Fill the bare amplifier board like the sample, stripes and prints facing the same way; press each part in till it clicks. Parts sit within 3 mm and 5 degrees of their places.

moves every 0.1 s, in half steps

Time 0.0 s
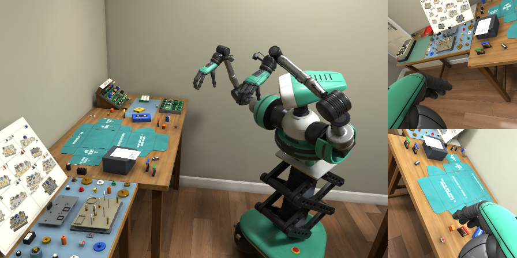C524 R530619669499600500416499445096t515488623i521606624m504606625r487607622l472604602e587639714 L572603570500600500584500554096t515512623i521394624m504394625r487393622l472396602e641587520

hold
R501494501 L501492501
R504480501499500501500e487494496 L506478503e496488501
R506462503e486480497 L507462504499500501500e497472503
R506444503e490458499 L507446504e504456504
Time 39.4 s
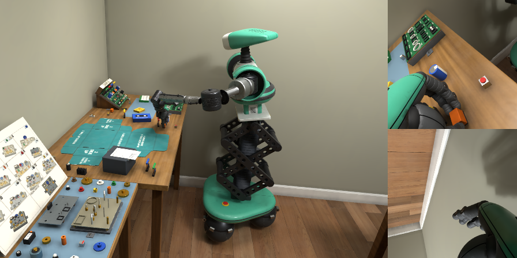C524 R655775773593501464523576561096t515488623i521606624m504606625r487607622l472604602e623672769 L472679666500600500482500402018t515468624i523435625m507436625r490460561l479461555e533616598

L500458500
L500444500m499507498r500499497l500500498e501476496
L500438500500500497500e501472496
L500440500
L500452500r500499498l500499499
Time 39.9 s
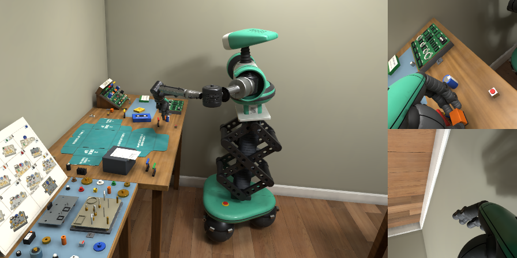C524 R655775773593501464523576561096t515488623i521606624m504606625r487607622l472604602e623672769 L472667666501600500482500402017t515469624i524436625m506436626r490459558l479461553e534611597

L500470500
hold
Lr499499499l500499499
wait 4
B501503494
B505507484
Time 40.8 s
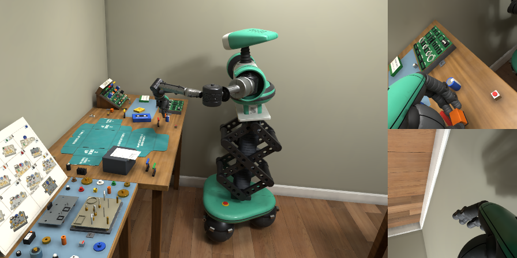C524 R655775773593501463523576561096t515488623i521606624m504606625r487607622l472604602e623672769 L472663666501600500482500402017t515469624i524436625m506436626r490458556l478459551e533610597

B509512471
B513516460
L496502499500500500500 B516521448
B520524438
B522527430
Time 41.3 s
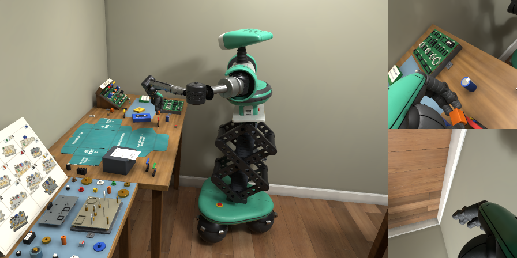C524 R657775759588501452531576558096t515488623i521606624m504606625r487607622l472604602e625672757 L462663676500600500470500405017t515469624i524436625m506436626r490458556l478459551e511610601

B524530424
B526532419
B528533416
B528533415
B527532416
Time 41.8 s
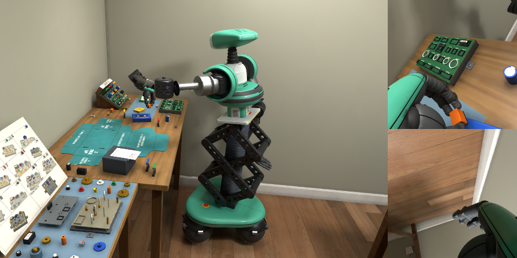C524 R655775725569501428547575546096t515488623i521606624m504606625r487607622l472604602e624672734 L444664704500600500442500418017t515469624i524436625m506436626r490458556l478459551e471610616

B526531419
B525530424
B523528430
B520524438
B516520448
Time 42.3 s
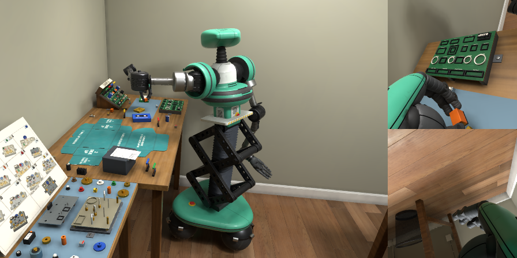C524 R645775698549501413557575532096t515488623i521606624m504606625r487607622l472604602e618672715 L436664731500600499423500436017t515469624i524436625m506436626r490458556l478459551e439610639

B512516459
B509512471
B505507483
hold
hold
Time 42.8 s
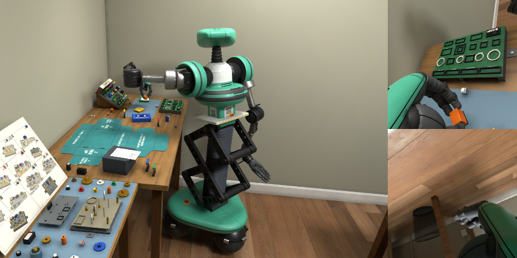C524 R640775689540501408560575527096t515488623i521606624m504606625r487607622l472604602e614672708 L435664742500600499418500443017t515469624i524436625m506436626r490458556l478459551e430610650

hold
L520498511500488500500
L538500524501474501500
L564500538501460501500
L578500547501450501500
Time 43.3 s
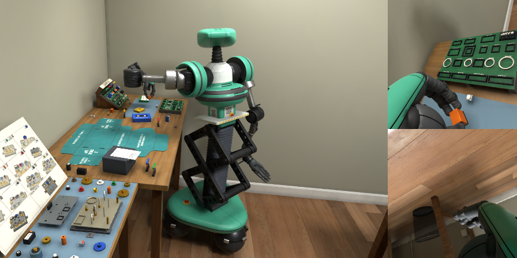C524 R640775689540501409560575527096t515488623i521606624m504606625r487607622l472604602e614672708 L442664746500600499428499431017t515469624i524436625m506436626r490458556l478459551e430609648

L589502552504444501500e500480508
L589506555504442501500e500474523
L588510554504442501500e501472541
L586516552504444501500
L581520547504448501500
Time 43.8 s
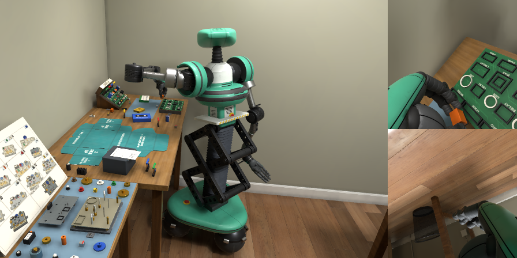C524 R640775689540501409560576527096t515488623i521606624m504606625r487607622l472604602e614672708 L463666759498600501468500405017t515469624i524436625m506436626r490458556l478459551e430604656

L569526541503456500500
L549528530503468500500
L531528520503478500500
L514518508
Lt501490497i498506498m501506497r500499500l500499499
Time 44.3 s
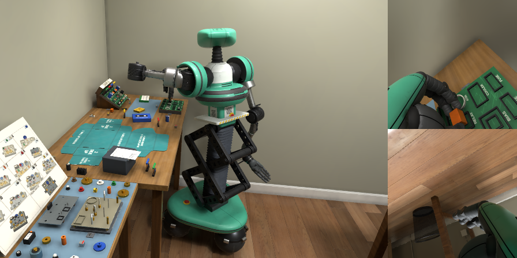C524 R640775689540501409560576527096t515488623i521606624m504606625r487607622l472604602e614672708 L475672765498600502493502400017t515469624i524436625m506436626r490458556l478459551e432606667

hold
hold
hold
hold
L499500501
hold
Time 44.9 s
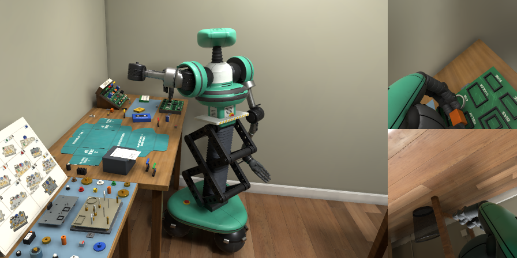C524 R640775689540501409560576527096t515488623i521606624m504606625r487607622l472604602e614672708 L475672765498600502493502400018t516469624i523437625m507437625r490457556l478458551e432606667

hold
hold
L501502499497502500500
L501504499494502500500
L501506499
hold
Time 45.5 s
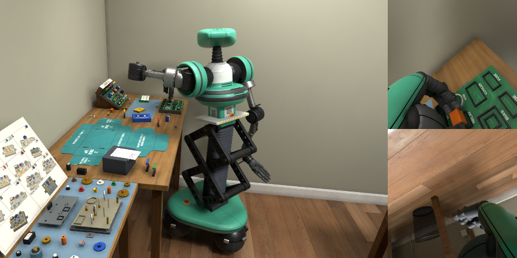C524 R640775689540501409560576527096t515488623i521606624m504606625r487607622l472604602e614672708 L475673765498600500492500400018t516469624i523437625m507437625r490457556l478458551e432606668

L500506500
L500506500
L500508500500496500500
L500504500500494500500
L500504500500502500500t500488497i500504499e500494500
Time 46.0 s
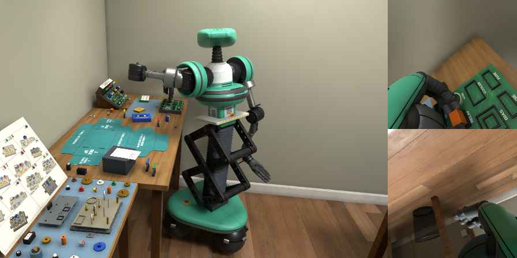C524 R640775689540501409560576527096t515488623i521606624m504606625r487607622l472604602e614672708 L475674765498600500494500400018t515470625i523437625m507437625r490457556l478458551e432607668

L500504500500512500500
L500502500500508500500
L500502500500498500500
hold
hold
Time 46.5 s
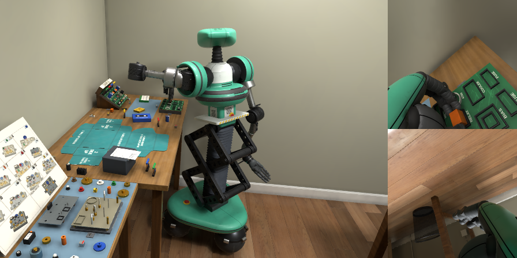C524 R640775689540501409560576527096t515488623i521606624m504606625r487607622l472604602e614672708 L475675765498600500491500400018t515470625i523437625m507437625r490457556l478458551e432606668

hold
Lt500494498i500502499m500502499
Lt500501500i500501500m500501500
Li500499500m500499500
Lt500501500i500498500m500498500
Lt500501500i500497500m500497500
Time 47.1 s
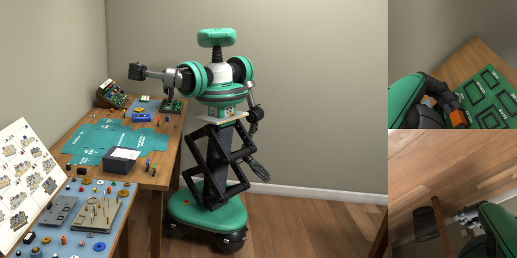C524 R640775689540501409560576527096t515488623i521606624m504606625r487607622l472604602e614672708 L475675765498600500491500400021t515472625i523436625m507436625r490457556l478458551e432606668

Lt500502500i500497500m500497500
Lt500503500
Lt500503500m500498500r500501504l501501503
Li500499500l500501503
Lr500503504l501502506
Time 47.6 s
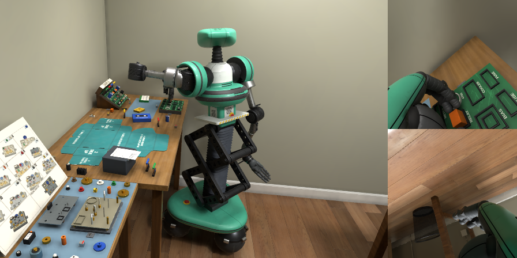C524 R640775689540501409560576527096t515488623i521606624m504606625r487607622l472604602e614672708 L475675765498600500491500400028t515475625i523433625m507432625r490458559l478459553e432606668

L500494500r500501505l500501503
L500484500m499499501r500501505l500500503
L500478500r500500504l500500502
L500478500i500499500
L500484500l501500501
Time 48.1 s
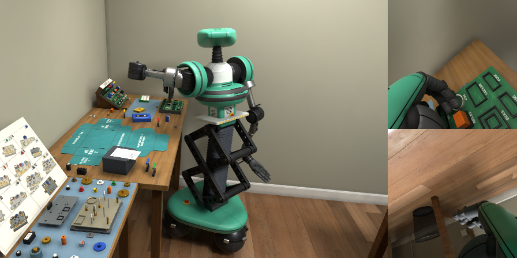C524 R640775689540501409560576527096t515488623i521606624m504606625r487607622l472604602e614672708 L475672765498600500491500400029t515475625i523432625m506431626r490460565l478460558e432605668

Lr500500501l501500501
hold
hold
Lt500494500i500503501m500506500l500501501
hold
Lt500494500i500505500m500506499
